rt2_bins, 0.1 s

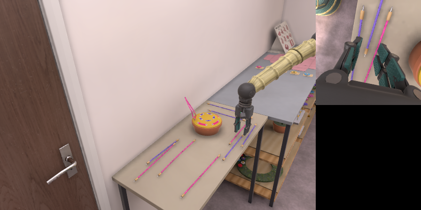R 632 -258 63, 0 2 -100, 100 -4 0, 38. Base. Camera 282 865 847, 56 -68 -48, -79 -61 -8

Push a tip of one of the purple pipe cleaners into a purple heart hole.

0 128 128 128 128 128 128 163 128 128 128
